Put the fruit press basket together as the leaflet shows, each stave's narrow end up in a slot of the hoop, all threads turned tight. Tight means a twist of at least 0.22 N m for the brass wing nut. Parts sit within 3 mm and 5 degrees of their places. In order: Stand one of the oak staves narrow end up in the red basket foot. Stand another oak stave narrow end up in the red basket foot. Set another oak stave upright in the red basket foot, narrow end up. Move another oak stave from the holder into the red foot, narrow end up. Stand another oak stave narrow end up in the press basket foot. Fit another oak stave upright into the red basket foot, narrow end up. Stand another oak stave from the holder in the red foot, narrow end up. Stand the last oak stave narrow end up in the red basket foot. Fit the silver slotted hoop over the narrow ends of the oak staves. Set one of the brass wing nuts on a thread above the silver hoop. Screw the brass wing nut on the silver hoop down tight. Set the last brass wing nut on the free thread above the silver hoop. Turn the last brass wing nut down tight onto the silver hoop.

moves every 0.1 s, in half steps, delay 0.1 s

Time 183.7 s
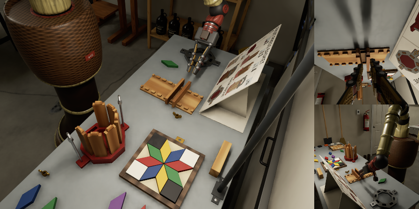C549 R543656439460566437584500446019e494538482

Re504544502
hold
hold
R498498500500500500500
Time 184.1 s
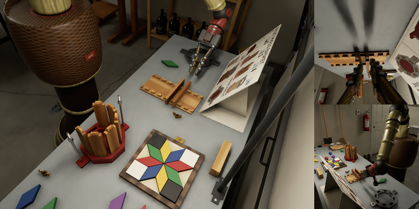C549 R544657439458565437584500445019e495540482

R498498500
hold
hold
hold
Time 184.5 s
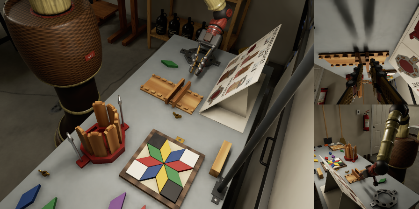C549 R545658439458565437584501445019e495541482

R494494496
hold
R494496498
hold
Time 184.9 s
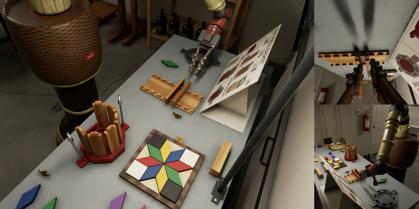C549 R544657439458565437584501445019e495540482

hold
hold
R496498496
R494502492
R491510486
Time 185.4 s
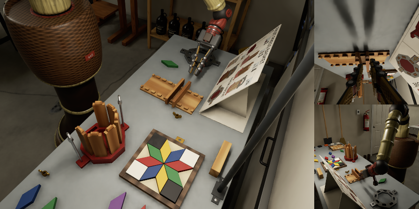C549 R544658438458565437584501445019e495540482

R489516482
R487520480
R487520481
R487520483
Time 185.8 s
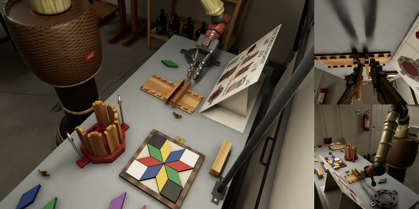C549 R542663434458565437584501445019e495543480

R489520486
R489520486
R488518488
R490512492
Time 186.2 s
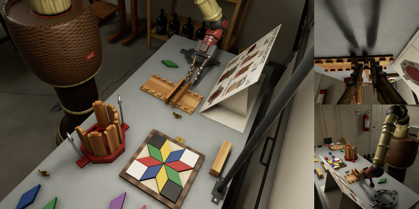C549 R540667432458565437584501445019e495546478

R494504496
R496498498
hold
R498496498498500498481
hold
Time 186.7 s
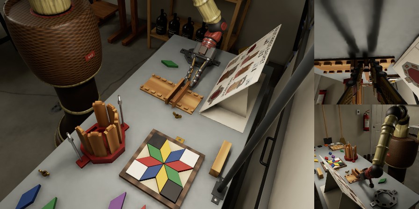C549 R540668431458565437584501445019e495546477

R496498500500500500500
hold
hold
hold
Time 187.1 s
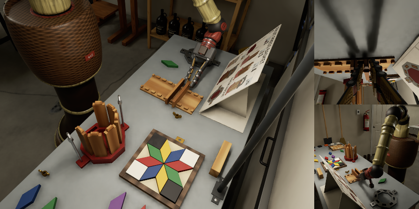C549 R540669431458565436584500445017e495547477

hold
hold
hold
hold
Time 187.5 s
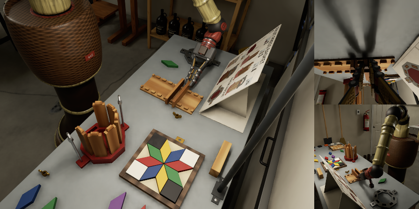C549 R540669431458565436584500445011e495546477

hold
R498496500
hold
hold
R498496500
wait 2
R496486500
R496474500
R496454500498500498500
R490438496496504496500
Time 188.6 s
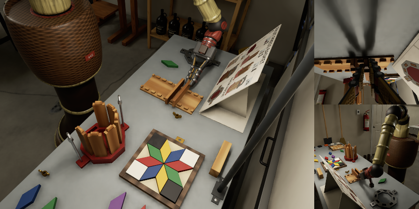C549 R540666431459565436584500446011e495542478

R479420485490510488500
R461410475483518477500
R445404464473524467500
R436400458467530459500
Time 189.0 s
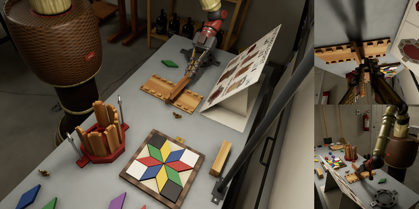C549 R535650427461564434578485440011e489524476

R432398453468532455500
R432396453468532455500
R432396453468532453500
R432398453468532453500
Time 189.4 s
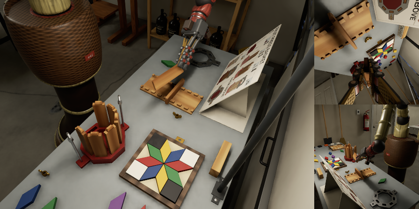C549 R521629418467561428553448433011e476502473

R430402451470530451500
R428406451472528449500
R424414447476528447500
R420424447480530447500
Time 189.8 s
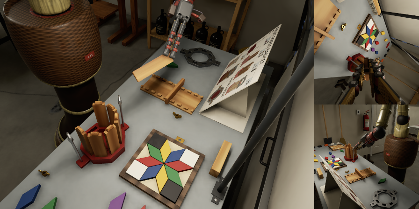C549 R507610408474557422515423439011e459484470

R416438443484530445500
R414448441486530445500
R408460439490530444500
R404470436494530444500
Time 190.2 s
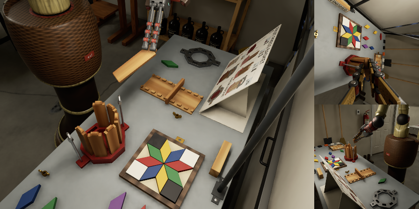C549 R490598396481558421470420448011e440472466

R400480432498530444500
R396488430502530444500
R394496430504532442500
R394498430506534442500
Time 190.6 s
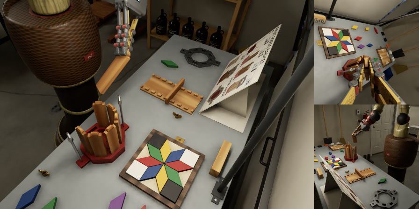C549 R470596382490565425431441459011e419466463

R394498430508536444500
R394500430510536446500
R400506434510534450500
R412514441510532456500
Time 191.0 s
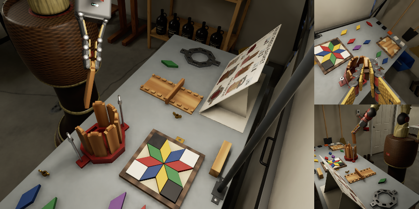C549 R449597367500572431406477476011e403465462

R434534456507526468500
R455556470505518480500
R479578485502510490500
R492590494
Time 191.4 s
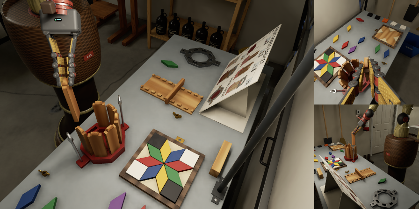C549 R436606358504576435400499492011e400473458

R498588500
R500576504
R502552504
R502530502
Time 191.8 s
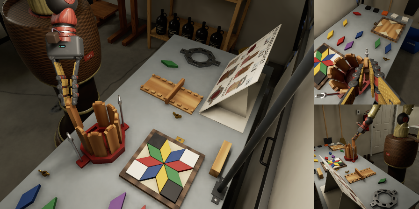C549 R436624358504576435400499493011e403485453

R502512500
hold
hold
hold
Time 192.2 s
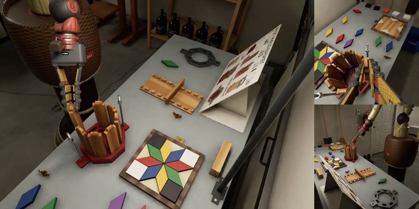C549 R436627358504576435400499492011e403487453

hold
hold
R500498504
hold
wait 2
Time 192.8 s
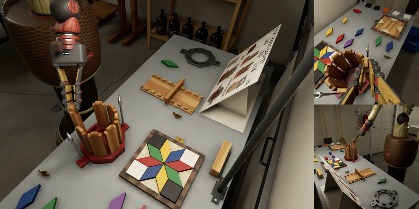C549 R436627358504576435400499492011e403487453

R498500500
R500504500
R500510498500498498500
R502514496
R500518494500500498500
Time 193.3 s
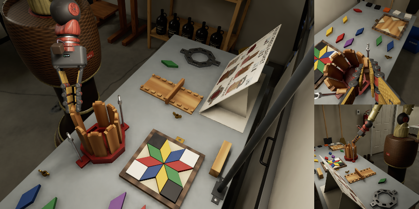C549 R437629357505576435400500492011e403489452

R500522496500500498500
R500524498
R500522502
R500522504
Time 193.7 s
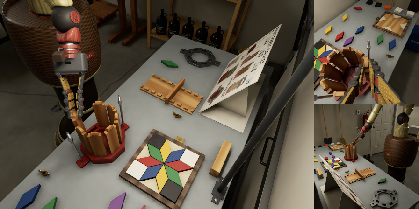C549 R437634356506576435400500492011e404493450

R500522502
R500514502
R500506502
R500500502
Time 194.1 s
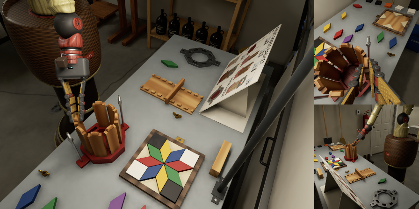C549 R437638357506576435400500492011e405496449

hold
Re498508504
hold
hold
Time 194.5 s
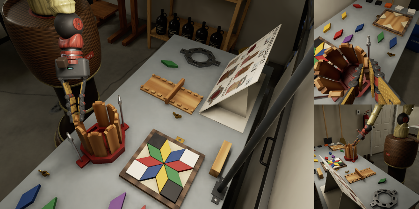C549 R437639356506576435400500492011e405497449

R498498502500500498510
R498498502500500498508
hold
hold
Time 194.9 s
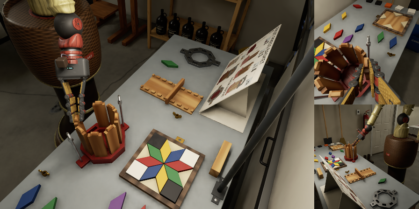C549 R437639357506576435400501492011e404497450

hold
R500496500500500500500
hold
R498488502
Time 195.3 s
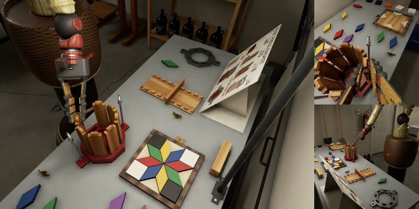C549 R437639356506576435400501492020e404497450

R498478504
R498460502
R500446502
R512442510504492500500
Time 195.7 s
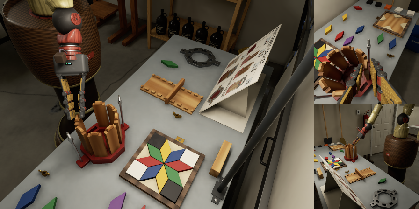C549 R437632357506576435400501492020e403492452

R527448525510484502500
R552460546518468505500
R574472565522454505500
R582482569524448505500
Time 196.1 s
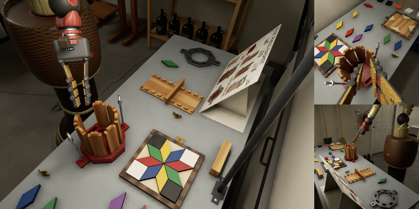C549 R445624363514581443403500476020e403483454

R576486567522450503500
R564490556518458503500
R550492548514466505500
R541492540512470506500
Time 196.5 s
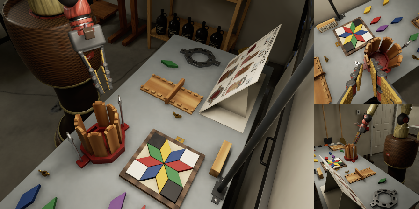C549 R460621377527589463417502445020e408472450

R537494533510474506500
R533494531508476506500
R531494529508478506500
R529494529508478506500
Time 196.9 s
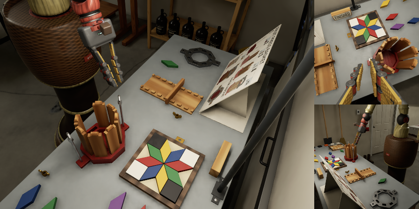C549 R468620383528592473427501431020e415466445

R531496529508476508500
R533496531506474508500
R535496533506474510500
R539496537506470512500
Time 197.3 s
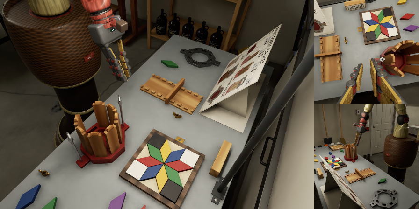C549 R475620390525595482441500420020e421464443

R546500544507464516500
R560510554507456522500
R570518561505448528500
R574530565505442534500
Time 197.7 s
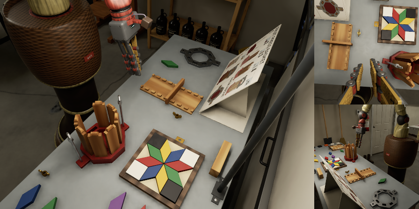C549 R486622400513599492468497405020e431467444

R572538567505440538500
R572546567504440542500
R570548567506440542500
R568550565506442542500
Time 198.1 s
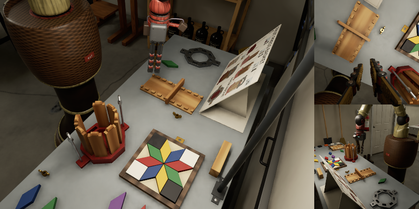C549 R500631412489599495506496400020e447476446

R566548560503444540500
R564548558491448536500
R564546556477452529500
R562544556469454527500
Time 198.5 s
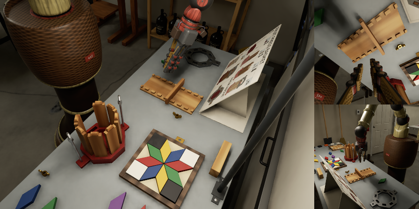C549 R516643426463590479548500412020e475499458

R562542554467454529500
R562544552467456533500
R562544550469458533500
R554538544473464531500
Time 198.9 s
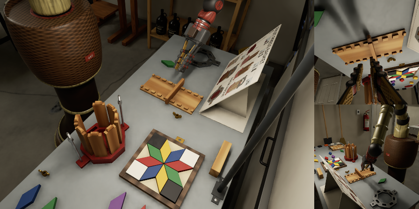C549 R530652438455572447574496433020e490522477

R543530536477472527500
R525520523485482519500
R514510513492488512500
R506500502496494504500
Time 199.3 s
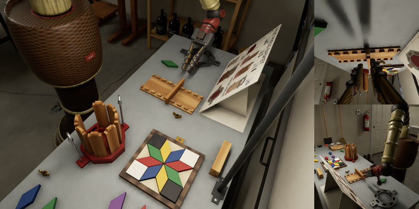C549 R537657444454558433583500444020e495538486

R498498500
hold
hold
hold
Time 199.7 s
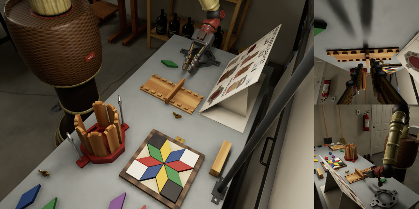C549 R537657444455557431584501445020e496540487

hold
R496496498
R496496496
hold
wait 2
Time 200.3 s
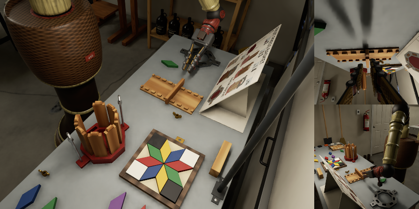C549 R537657443455557431584501445020e496540487

R496500498
R494504494
R490512488
R489518482
R487522480
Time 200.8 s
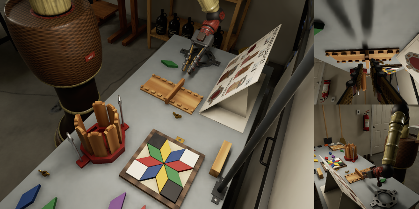C549 R536660442455557431584501445020e496542486

R489522482
R489522486
R486522487
R488520488
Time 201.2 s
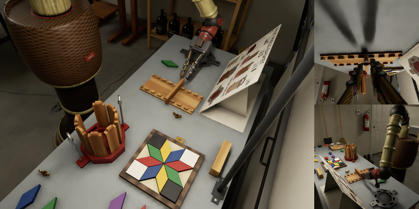C549 R535665438455557431584501445020e497545484

R488516488
R492510490
R494506494
R496500498
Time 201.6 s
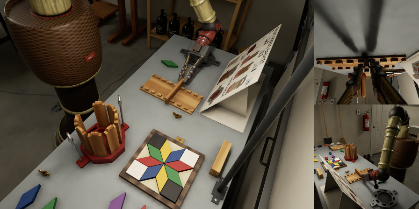C549 R533669436455557431584501445020e497547483

hold
R498494500500500498481
hold
R496496498
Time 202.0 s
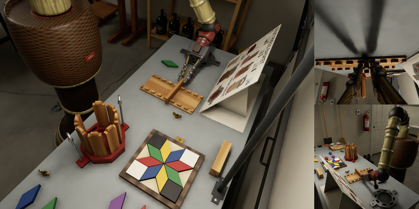C549 R533669436455557431584500445020e497547483

R496498498
hold
hold
hold
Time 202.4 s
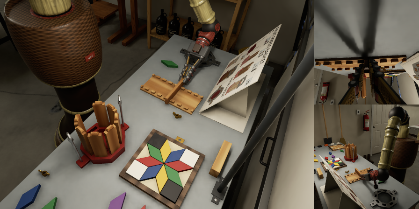C549 R533669436455557431584500445012e497547483

hold
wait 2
R496488500
R496474500
R496452498502498502500
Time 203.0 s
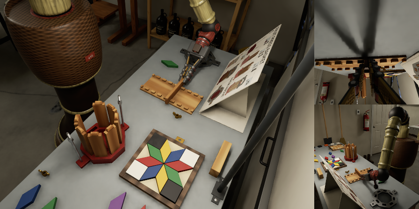C549 R533668436455557431584500445011e497545483

R492434496504496506500
R478416487511488514500
R465404477523478525500
R453394466533468535500
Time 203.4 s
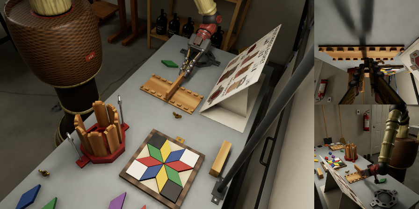C549 R530655434456558432587509452011e493528481

R443388460538460543500
R440386458540456548500
R442386458540456546500
R442388458540456546500
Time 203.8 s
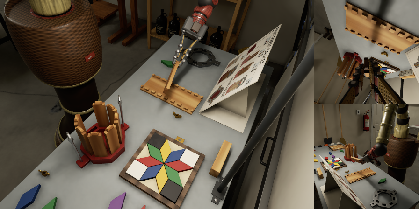C549 R520632426457563435588545485011e480503474

R442388458540454546500
R440390458538452543500
R438392456538452543500
R434402454539452541500
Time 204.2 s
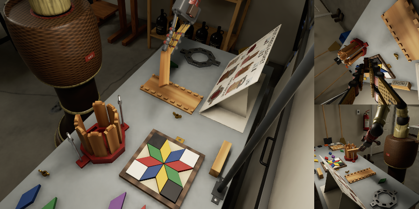C549 R509613418458568439572566524011e468487470

R430414449539450541500
R424428445539448541500e433444474
R418440441539448539500e435450474
R414452437537448537500
